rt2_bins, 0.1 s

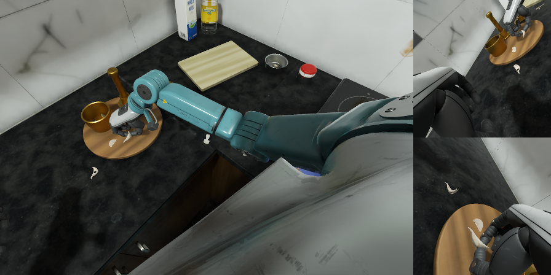R 540 -63 37, 2 2 -100, 57 82 2, 0, tips 18 38 106, 20 50 108, 6 44 68. L 395 257 121, 16 -7 -98, -88 43 -18, 18, tips 17 -24 106, 17 -70 108, 6 -44 74. Base. Head -37 57. Camera 106 -42 584, 43 -32 -84, -60 -80 0

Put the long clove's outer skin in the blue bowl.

0 126 125 131 128 128 128 254 128 128 128 128 128 128 128 128 128 128 128 128 128 128 128 208 128 128 128 128 128 128 128 128 128 128 128 128 128 128
